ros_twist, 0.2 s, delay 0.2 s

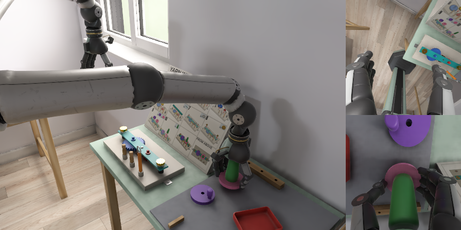R 714 -292 839, -1 3 -100, -11 99 3, 68, tips 0 -44 145, 23 39 146, 0 42 146, -23 34 146. L 478 256 1069, 0 0 -100, 44 -90 0, 126, tips 0 76 145, 23 -74 147, 0 -74 147, -23 -74 147. Base. Camera 215 -770 1422, 45 76 -47, 86 -51 -1

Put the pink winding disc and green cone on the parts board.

right_twist: {linear: {x: 0.000, y: 0.003, z: -0.012}, angular: {x: 0.00, y: 0.00, z: 0.00}}
right_gripper: {position: 0.053}
right_thumb: {thumb_x: 0.000, thumb_y: 0.000, thumb_z: 0.000}
right_index: {index_x: 0.000, index_y: 0.000, index_z: 0.000}
right_middle: {middle_x: 0.000, middle_y: 0.000, middle_z: 0.000}
right_ring: {ring_x: 0.000, ring_y: 0.000, ring_z: 0.000}
left_twist: {linear: {x: -0.002, y: 0.002, z: 0.001}, angular: {x: 0.00, y: 0.00, z: 0.00}}
left_gripper: {position: 0.126}
left_thumb: {thumb_x: 0.000, thumb_y: 0.000, thumb_z: 0.000}
left_index: {index_x: 0.000, index_y: 0.000, index_z: 0.000}
left_middle: {middle_x: 0.000, middle_y: 0.000, middle_z: 0.000}
left_ring: {ring_x: 0.000, ring_y: 0.000, ring_z: 0.000}
cmd_vel: {linear: {x: 0.000, y: 0.000}, angular: {z: 0.00}}
